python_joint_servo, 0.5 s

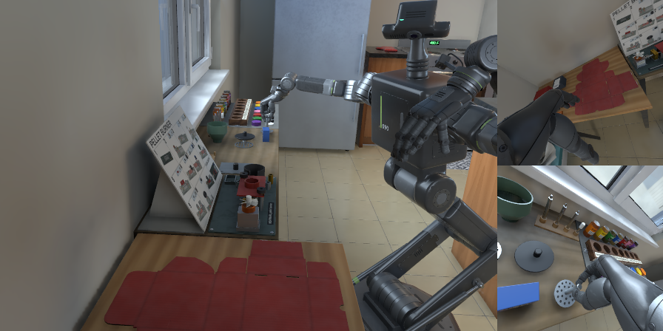R joints 127 117 -110 79 64 -59 21, 241 -792 72, 0 0 -100, 59 -81 0, 0, tips 15 36 124, 16 58 125, 6 44 66, -10 41 58, -21 41 52. L joints -42 84 99 121 96 -100 25, 326 426 335, 0 0 -100, -100 0 0, 96, tips 15 12 123, 21 -106 124, 4 -106 125, -13 -107 122, -28 -104 102. Torso joints 202. Base. Camera 922 1155 630, -27 -89 -36, -96 28 2
right.servo_j([2.225, 2.050, -1.925, 1.386, 1.109, -1.025, 0.359])
right.gripper.move(0.000)
right.move_thumb(0.015, 0.036, 0.124)
right.move_index(0.016, 0.058, 0.125)
right.move_middle(0.006, 0.044, 0.066)
right.move_ring(-0.010, 0.041, 0.058)
right.move_little(-0.021, 0.041, 0.052)
left.servo_j([-0.732, 1.463, 1.720, 2.108, 1.673, -1.751, 0.439])
left.gripper.move(0.096)
left.move_thumb(0.015, 0.012, 0.123)
left.move_index(0.021, -0.106, 0.124)
left.move_middle(0.004, -0.106, 0.125)
left.move_ring(-0.013, -0.107, 0.122)
left.move_little(-0.028, -0.104, 0.102)
torso.move(0.202)
base.move(0.000, 0.000, 0.000)

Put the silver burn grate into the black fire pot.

right.servo_j([2.181, 2.037, -1.706, 1.657, 1.060, -1.314, 0.525])
right.move_thumb(0.016, 0.048, 0.120)
right.move_index(0.018, 0.047, 0.121)
right.move_middle(0.006, 0.045, 0.063)
right.move_ring(-0.010, 0.042, 0.056)
right.move_little(-0.021, 0.041, 0.051)
